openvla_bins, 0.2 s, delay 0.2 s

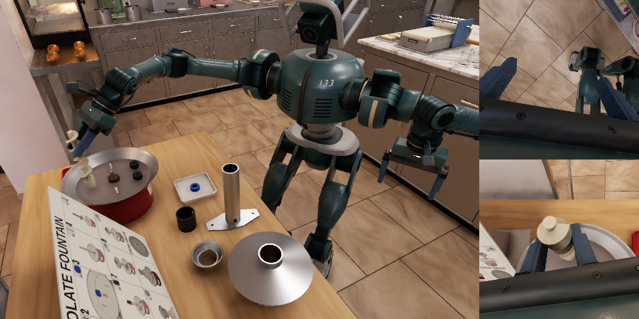R -425 -29 780, -55 84 -3, -67 -42 62, 32. L 428 67 776, 2 81 58, -83 -31 47, 110. Base. Camera 668, -2 -81 -58

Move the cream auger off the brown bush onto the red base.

128 132 131 128 128 128 64 128 128 128 128 128 128 255 128 128 128
